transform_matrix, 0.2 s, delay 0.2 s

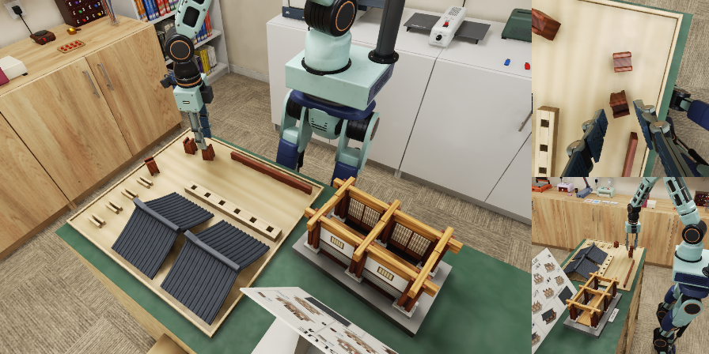R 391 -202 91, 0 1 -100, -91 -42 0, 42. Base. Camera 880 407 691, -54 -43 -72, -57 82 -6
matrix: 0.417 -0.909 -0.005 0.391 -0.909 -0.417 0.005 -0.202 -0.007 0.002 -1.000 0.091; gripper: 0.042
base: 0.000 0.000 0.000

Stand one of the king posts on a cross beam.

matrix: 0.417 -0.909 -0.004 0.392 -0.909 -0.417 0.005 -0.203 -0.007 0.002 -1.000 0.058
